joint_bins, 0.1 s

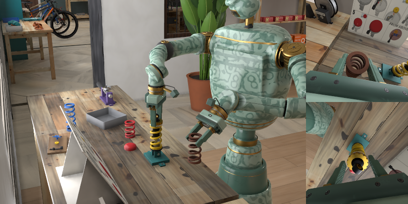R joints 96 5 -97 51 127 -104 141, 585 -59 178, 0 -2 -100, 89 46 -1, 62. L joints 64 42 -71 107 44 -70 -103, 599 156 166, 78 -18 -60, -23 -97 -1, 51. Torso joints 387. Base. Camera 1531 946 745, -64 -69 -33, -73 68 -1

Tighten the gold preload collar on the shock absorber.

128 128 128 128 128 128 128 157 128 128 128 128 128 128 128 94 128 128 128 128
